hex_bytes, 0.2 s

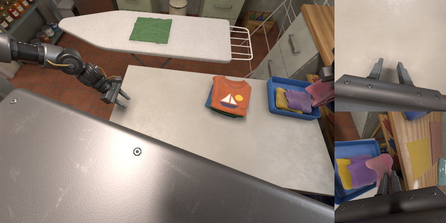R 719 501 376, 59 80 1, 79 -58 -17, 8. L -208 633 361, 49 86 -11, -21 0 -98, 39. Base. Camera 1478, 0 90 44, 100 0 0

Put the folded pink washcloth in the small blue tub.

8088208877C48077FCF3F800800800800800800A50800800800
